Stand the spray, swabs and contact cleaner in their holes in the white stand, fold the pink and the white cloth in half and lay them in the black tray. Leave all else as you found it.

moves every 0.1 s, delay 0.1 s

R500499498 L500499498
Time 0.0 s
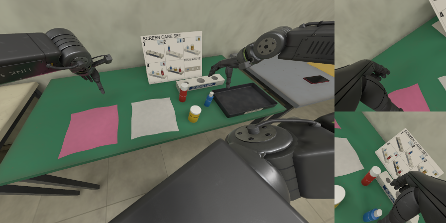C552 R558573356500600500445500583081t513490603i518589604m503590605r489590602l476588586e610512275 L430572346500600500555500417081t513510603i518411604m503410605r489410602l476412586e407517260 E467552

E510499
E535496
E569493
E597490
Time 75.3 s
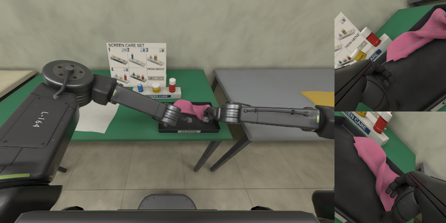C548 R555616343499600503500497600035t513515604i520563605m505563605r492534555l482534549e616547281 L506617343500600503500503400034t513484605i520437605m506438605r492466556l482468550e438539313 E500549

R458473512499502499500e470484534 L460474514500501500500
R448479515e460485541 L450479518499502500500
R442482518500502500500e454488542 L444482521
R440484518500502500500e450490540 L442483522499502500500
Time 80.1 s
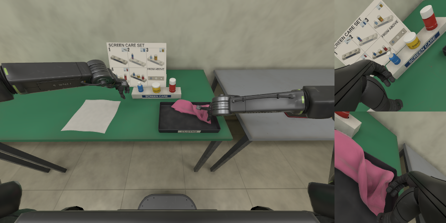C548 R559616348500600501538499592042t512512604i520567605m506567605r492534555l482534549e608537291 L446593367500600500493500400034t513484605i520437605m506438605r492466556l482468550e395529288 E500549

hold
hold
hold
R498499499
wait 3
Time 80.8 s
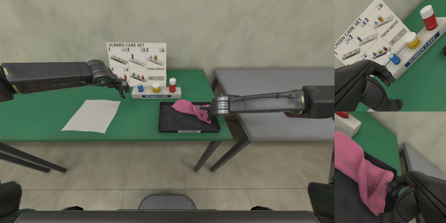C548 R558616348500600501538499592042t512512604i520567605m506567605r492534555l482534549e608537291 L446593367500600500493500400034t513484605i520437605m506438605r492466556l482468550e395529288 E500549

hold
R500504498
R500510497500499500500
R500516495500497500500
R500519494
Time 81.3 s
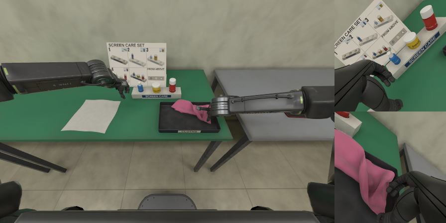C548 R558617348500600501538499592042t512512604i520567605m506567605r492534555l482534549e607538291 L446593367500600500493500400034t513484605i520437605m506438605r492466556l482468550e395529288 E500549

R500518494500497500500e501516501
R500515495500497500500e503518499
R500509497
hold
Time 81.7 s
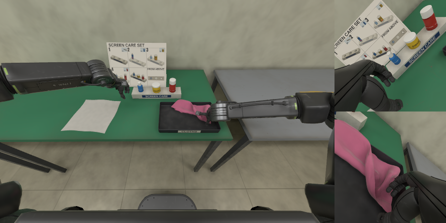C548 R558623347500600501535499594042t512512604i520567605m506567605r492534555l482534549e608542291 L446593367500600500493500400034t513484605i520437605m506438605r492466556l482468550e395529288 E500549

hold
hold
R500500499
R500502499
R500505499
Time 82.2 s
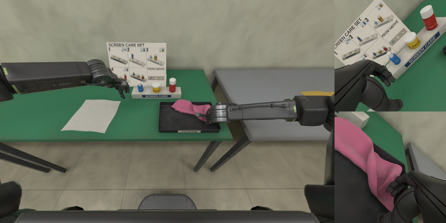C548 R558624346500600501534499594042t512512604i520567605m506567605r492534555l482534549e609544291 L446593367500600500493500400034t513484605i520437605m506438605r492466556l482468550e395529288 E500549

R500506499
R500505499
R500504499
R500503499
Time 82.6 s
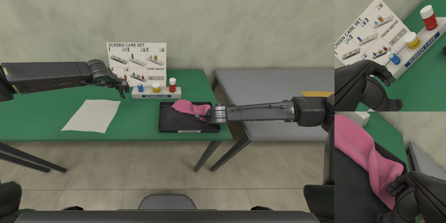C548 R558626346500600501534499594042t512512604i520567605m506567605r492534555l482534549e608545291 L446593367500600500493500400034t513484605i520437605m506438605r492466556l482468550e395529288 E500549

R500503499
R500503499
hold
hold
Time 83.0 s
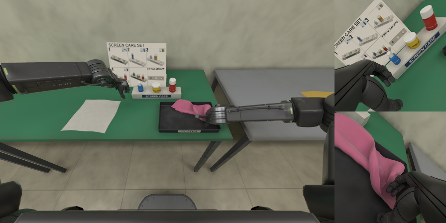C548 R558627347500600501534499594042t512512604i520566605m505567605r492534555l482534549e608545292 L446593367500600500493500400034t513484605i520437605m506438605r492466556l482468550e395529289 E500549

Rt500506500i500495500m500496501l501499501
hold
Ri500495500m500496500
R500503498t500504500i500494500m500495500
Rt500504500i500494500
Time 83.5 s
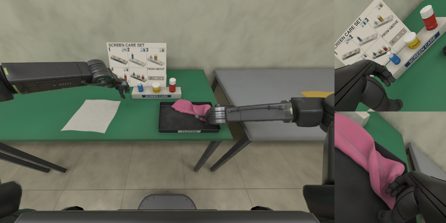C548 R558626347501600502534498594034t513518604i520563606m505565605r492534555l482533550e608545292 L446593367500600500493500400034t513484605i520437605m506438605r492466556l482468550e395529288 E500549

hold
Rt500504500i500498499m500495500
Rt500504500
Rt500504500m500498500
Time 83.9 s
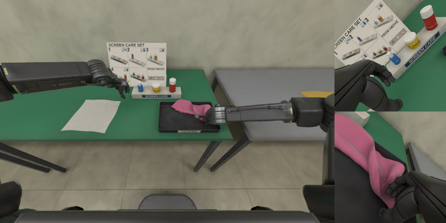C548 R558626347500600502534498594027t513522604i520561605m505563605r492534555l482533550e608546292 L446593367500600500493500400034t513484605i520437605m506438605r492466556l482468550e395529288 E500549

Rt500504500m500500501
Rt500503500i500501500m500500501
Rt500504500
Rt500504500
Rt500504500
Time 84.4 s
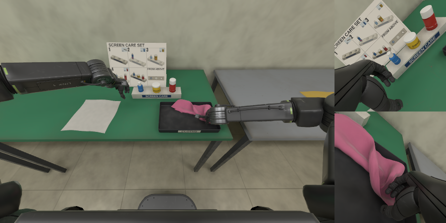C548 R558626347501600502534498594022t513528605i520562605m505563605r492534555l482533550e608546292 L446593367500600500493500400034t513484605i520437605m506438605r492466556l482468550e395529289 E500549

Rt500504500
Rt500504500
Rt500504500
Rt500504500
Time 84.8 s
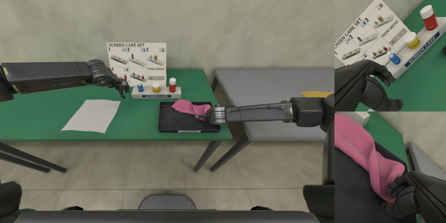C548 R558626347501600502534498594018t513532605i520562605m505563605r492534555l482533550e608546292 L446593367500600500493500400034t513484605i520437605m506438605r492466556l482468550e395529289 E500549

Rt500504500
Rt500504500
R500504498t500504500
Rt500504499m500499500
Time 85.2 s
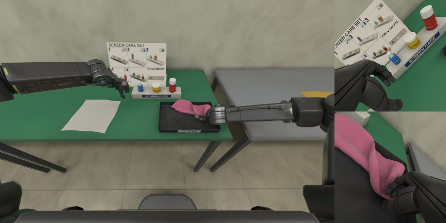C548 R558626347501600502534498594013t513537605i520562605m505563605r492534555l482533550e608546292 L446593367500600500493500400034t513484605i520437605m506438605r492466556l482468550e395529289 E500549

Rt500507497i499496500m500496499r500500499l500500499
R501503498t501513494i499493499m500492498r500500497l500500498
Rt501514493i499491498m500491498
Rl501500498
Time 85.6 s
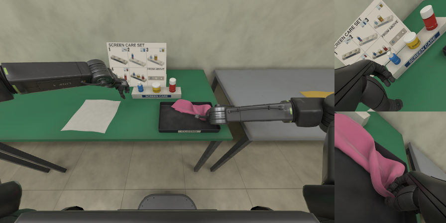C548 R558627347500600502534498594001t514546601i520560605m505560604r492534554l482533549e608546292 L446593367500600500493500400034t513484605i520437605m506438605r492466556l482468550e395529288 E500549

R500503498r500500498l501500498
Rt501506497i499493499r500500498
R500503498r500500498l500500498
Rr500500498l500500498
Rm500495499r500500498
Rr500500498l500501498
Rt501507497r500501498
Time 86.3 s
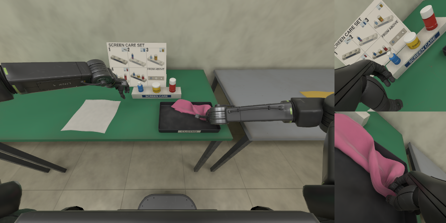C548 R558627347500600502534498594000t513548600i520559605m505558604r492533549l482533545e608546292 L446593367500600500493500400034t513484605i520437605m506438605r492466556l482468550e395529288 E500549

hold
Ri499493499l500501499
Rr499501499
R500502498
R500501498l500501500
Rr500501499
R500500498
Ri499492498
R500498498t501507496r500501500
R500496498
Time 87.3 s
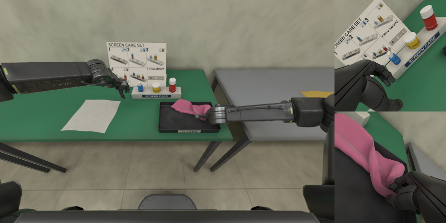C548 R558626347500600501534499594000t513548601i520559605m505558604r492536547l482535543e608546292 L446593367500600500493500400034t513484605i520437605m506438605r492466556l482468550e395529288 E500549

R500492498m500495499
R501489499
R500487499
R500486499t501508497
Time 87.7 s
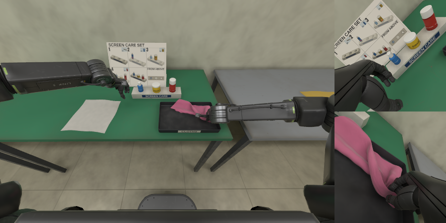C548 R558624346500600501534499594000t513548601i519558605m505557604r492536547l482535543e609545291 L446593367500600500493500400034t513484605i520437605m506438605r492466556l482468550e395529288 E500549

R500485499
R500485500m500495498
R500489499t501508496
hold
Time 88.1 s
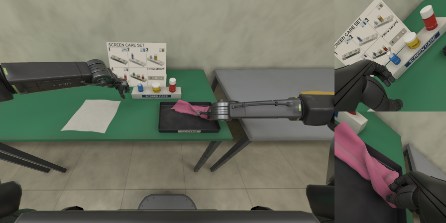C548 R558620346500600501534499594000t513549601i520558605m505558605r492536547l482535543e610543290 L446593367500600500493500400034t513484605i520437605m506438605r492466556l482468550e395529288 E500549

Ri499492498
hold
hold
hold
R498491500500499500500e498493501
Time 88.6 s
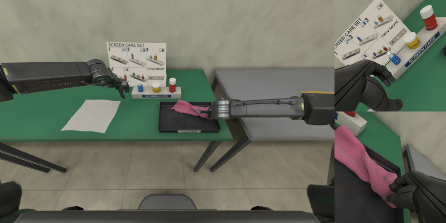C548 R558618346500600501534499594000t513549601i520558605m506558604r492536547l482535543e610542289 L446593367500600500493500400034t513484605i520437605m506438605r492466556l482468550e395529288 E500549

R496481501500497500500e498488500
R493468502500495500500
R490459503500493500500
R488454504500492500500
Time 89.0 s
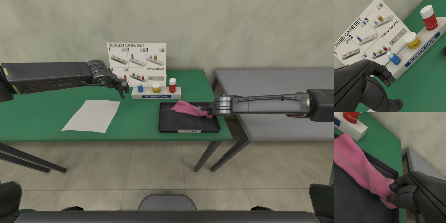C548 R557612347500600501530499595000t513549601i520558605m506558604r492536547l482535543e610539289 L446593367500600500493500400034t513484605i520437605m506438605r492466556l482468550e395530288 E500549

R486452504500492500500
R484452504500492500500e495477498
R482452505500492500500e492476500
R481453505500491500500e492477500
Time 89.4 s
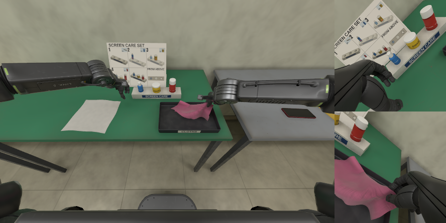C548 R552597349500600501522499598000t513549601i520558605m506558604r492536547l482535543e610533287 L446593367500600500493500400034t513484605i520437605m506438605r492466556l482468550e395529288 E500549

R479454506500491500500e490479502
R478455506500491500500e487480504
R476456506500491500500e486480505
R475457506500491500500e484481506
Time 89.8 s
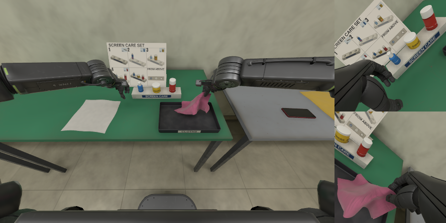C548 R545581351500600500511499599000t513549601i520558605m506558604r492536547l482535543e607525287 L446593367500600500493500400034t513484605i520437605m506438605r492466556l482468550e395529288 E500549

R474457506500491500500e483481506
R474457506500491500500
R473457506500491500500
R473458506501492500500
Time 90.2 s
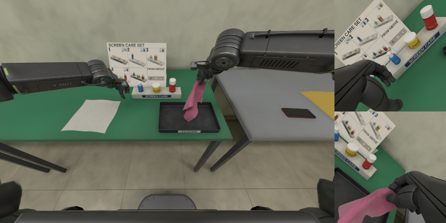C548 R536567354501600500501500600000t513549601i520558605m506558604r492536547l482535543e602518289 L446593367500600500493500400034t513484605i520437605m506438605r492466556l482468550e395529288 E500549

R475460506501492501500
R479466505500493501500e482486505
R484474503500494500500e485486502
R490483501e489489500
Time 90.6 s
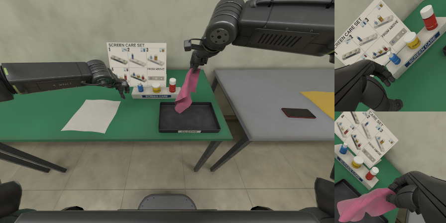C548 R528555356500600500492500600000t513549601i520558605m506558604r492536547l482535543e596513291 L446593367500600500493500400034t513484605i520437605m506438605r492466556l482468550e395529288 E500549

Re494494500
hold
hold
hold
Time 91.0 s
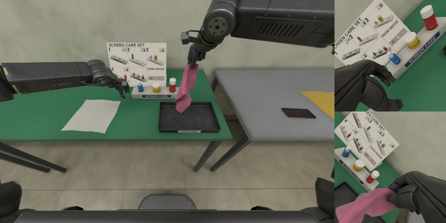C548 R526552356501600501490500599000t513549601i520558605m506558604r492536547l482535543e593510291 L446593367500600500493500400034t513484605i520437605m506438605r492466556l482468550e395529288 E500549

hold
hold
R501500499
hold
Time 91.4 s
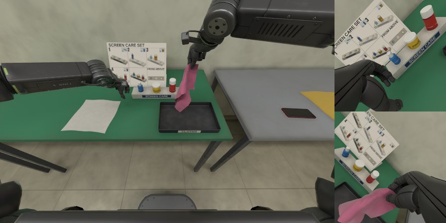C548 R526552356501600501490499599000t513549601i520558605m506558604r492536547l482535543e593510291 L446593367500600500493500400034t513484605i520437605m506438605r492466556l482468550e395529288 E500549

hold
hold
hold
hold
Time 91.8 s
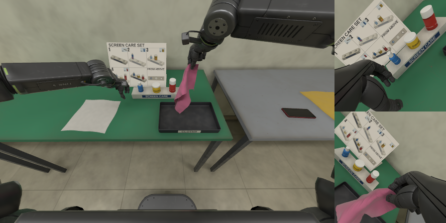C548 R526552356501600501490500599000t513549601i520558605m506558604r492536547l482535543e593510291 L446593367500600500493500400034t513484605i520437605m506438605r492466556l482468550e395529288 E500549

hold
hold
hold
hold
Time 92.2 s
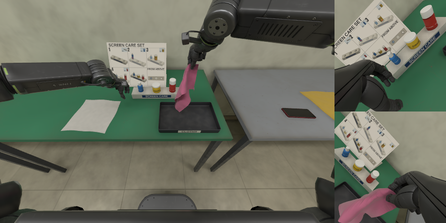C548 R526552356501600501490500599000t513549601i520558605m506558604r492536547l482535543e593510291 L446593367500600500493500400034t513484605i520437605m506438605r492466556l482468550e395529288 E500549

hold
hold
hold
hold
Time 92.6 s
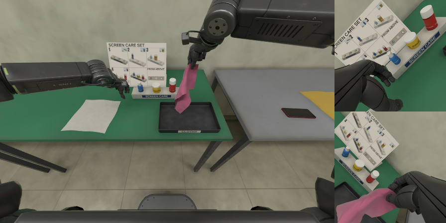C548 R526552356501600501490500599000t513549601i520558605m506558604r492536547l482535543e593510291 L446593367500600500493500400034t513484605i520437605m506438605r492466556l482468550e395529288 E500549

R501499499500497501500 L504499498500501498500t500501500i500499500m500498500
R501498499500494501500 L508499497499502496500t500505500i500495500m500495500
R501496499500490500500 L515500495499503493500
R501494498501487500500 L520500493498503491500i500497500
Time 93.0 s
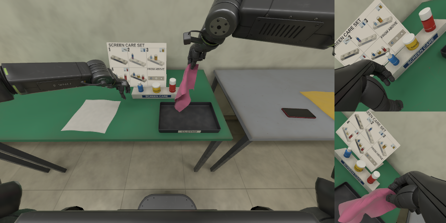C548 R527552356500600500486500599000t513549601i520558605m506558604r492536547l482535543e594511291 L448593366503600500491500400040t513487605i520434605m506435605r492466556l482468550e395530288 E500549

R501493498501484500500 L524500492498504489500t500501500
R501494499500483500500 L526499491497504487500
R501494499500482501500 L528499491497504486500e501505503
R501494499500482501500 L528500490497504485500e501506503
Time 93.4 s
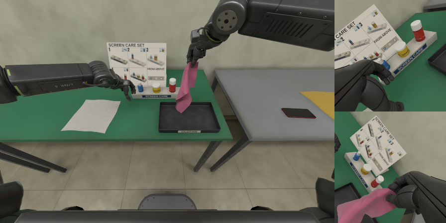C548 R527550356500600501469499595000t513549601i520558605m506558604r492536547l482535543e596513290 L456593364516599497487499401044t512489605i520433605m506433605r492466556l482468550e395531289 E500549

R501493499500482501500 L528500490498505485500e502506504
R500493499500482500500 L529500490498505485500
R500493499500482500500 L528499491498505486500
R501493499500482500500 L528500491497504486500
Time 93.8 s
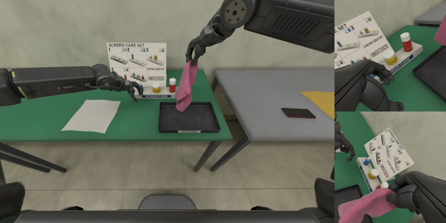C548 R527548356500600501449499586000t513549601i520558605m506558604r492536547l482535543e598516291 L466593361532595493482498402043t512489605i520433605m506433605r492466556l482468550e395533289 E500549

R501493498500482500500 L528500491497504486500
R501493498500482500500 L529500491497504485500
R500493498500482501500e498505504 L529501491497505485500
R500493499500482501500 L528501491497505486500
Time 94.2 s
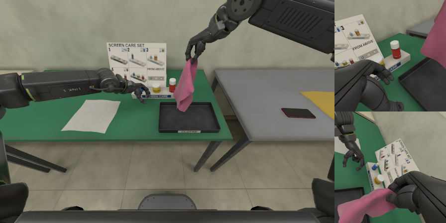C548 R527546356500600500433499574000t513549601i520558605m506558604r492536547l482535543e599519292 L476593358546588487477498403043t512489605i520433605m506433605r492466556l482468550e396536291 E500549

R500494499500483501500 L526500491498504487500
R500494499500484500500 L523500492498503488500
R501495499500487500500 L519500493499503490500
R501496499500491500500 L514500495499502493500
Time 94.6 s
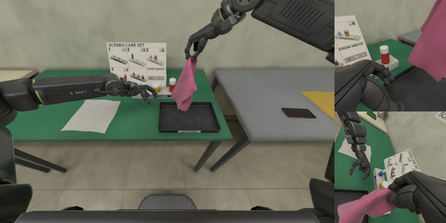C548 R527543356499600500419499559000t513549601i520558605m506558604r492536547l482535543e598520293 L485593356558580483472500404043t512489605i520433605m506433605r492466556l482468550e397540293 E500549

R500498499500495500500
hold
hold
R500499498
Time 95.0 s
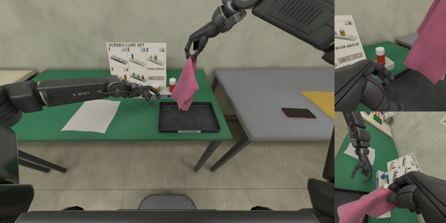C548 R527543356499600500416499554000t513549601i520558605m506558604r492536547l482535543e597521294 L487593355561577481470500404043t512489605i520433605m506433605r492466556l482468550e397543294 E500549

hold
hold
hold
hold
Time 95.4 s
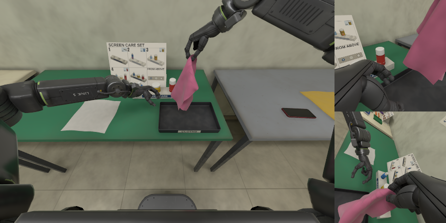C548 R527543356499600500416499554000t513549601i520558605m506558604r492536547l482535543e597521294 L487593355561577481470500404043t512489605i520433605m506433605r492466556l482468550e397543294 E500549

L500500498
hold
hold
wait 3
R499499497501496500500 L500498499500501500500
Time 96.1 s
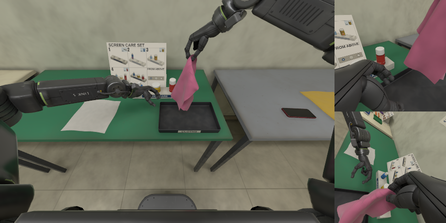C548 R527543356499600500416499554000t513549601i520558605m506558604r492536547l482535543e597521294 L487593355561577481470500404043t512489605i520433605m506433605r492466556l482468550e397543294 E500549

R499499494501493500500 L500497499500502500500
R498499491500489500500 L500495499500504501500
R498499489500487500500 L500494499501505501500
R498500488500485500500 L500493499501505502500
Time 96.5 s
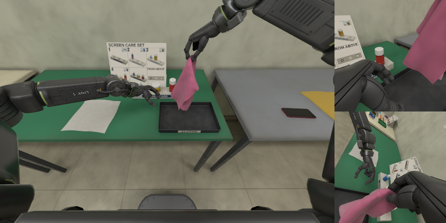C548 R526543355499600501412499547000t513549601i520558605m506558604r492536547l482535543e598522294 L487592355560577480468500405043t512489605i520433605m506433605r492466556l482468550e397543294 E500549

R498500488500484500500 L499492499501506502500
R497499488500484500500e497499502 L499492499501506502500
R497499488500484499500e496494500 L499491499501507502500
R497499488500485499500e496494500 L499491499501507502500
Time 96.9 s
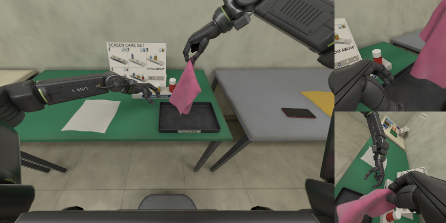C548 R526543351499600501405499530000t513549601i520558605m506558604r492536547l482535543e597523295 L487590355557579476462500408043t512489605i520433605m506433605r492466556l482468550e397544294 E500549

R497499488500485500500e496495501 L500491499501507502500
R498500488500485500500e496495501 L500492500501506502500
R498499488500485500500e496497502 L500494499501505502500
R498499489500487500500e495498503 L500495499
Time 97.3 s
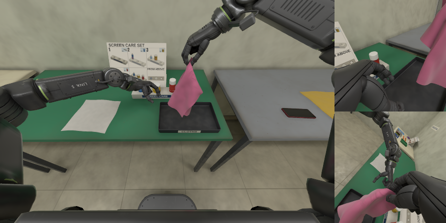C548 R525543347499600501401499513000t513549601i520558605m506558604r492536547l482535543e597521295 L486588355553580473455500411043t512489605i520433605m506433605r492466556l482468550e398544294 E500549

R498499491500489500500 L500496499501502501500
hold
L500498499500501500500
L500499499
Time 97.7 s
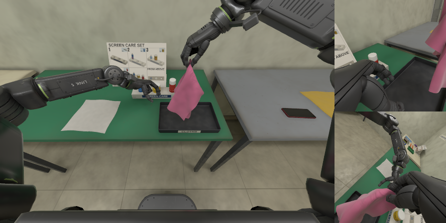C548 R524543345499600501400499502000t513549601i520558605m506558604r492536547l482535543e596521295 L486587355551581472452500412043t512489605i520433605m506433605r492466556l482468550e398544295 E500549

hold
hold
hold
hold
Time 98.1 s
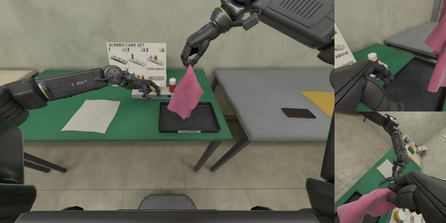C548 R524543345499600500400499501000t513549601i520558605m506558604r492536547l482535543e596521295 L486587355551581472452500412043t512489605i520433605m506433605r492466556l482468550e398544295 E500549

hold
hold
hold
hold
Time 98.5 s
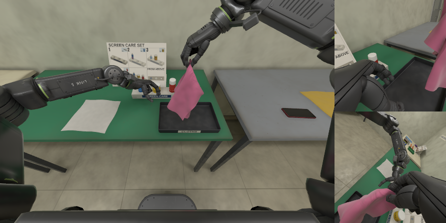C548 R524543345499600500400499501000t513549601i520558605m506558604r492536547l482535543e596521295 L486587355551581472452500412043t512489605i520433605m506433605r492466556l482468550e398544295 E500549

hold
hold
hold
hold
